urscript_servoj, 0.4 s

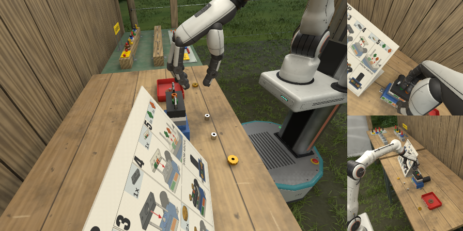R joints -29 19 79 -44 64 32, 689 278 210, -1 0 -100, 99 -16 -1, 37, tips 22 37 177, 30 95 178, 6 95 178, -18 96 173, -39 102 156. Torso joints 432. Camera 826 693 439, -12 -77 -63, -98 20 -6
servoj([-0.5085, 0.3381, 1.3778, -0.7718, 1.1136, 0.5542])
rq_move(186)
set_thumb([0.022, 0.037, 0.177])
set_index([0.030, 0.095, 0.178])
set_middle([0.006, 0.095, 0.178])
set_ring([-0.018, 0.096, 0.173])
set_little([-0.039, 0.102, 0.156])
set_torso([0.432])

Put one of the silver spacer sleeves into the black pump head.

servoj([-0.6289, 0.3190, 1.5446, -0.8912, 1.0881, 0.8431])
rq_move(206)
set_thumb([0.022, 0.045, 0.176])
set_index([0.030, 0.088, 0.177])
set_middle([0.006, 0.090, 0.177])
set_ring([-0.018, 0.092, 0.173])
set_little([-0.039, 0.095, 0.155])
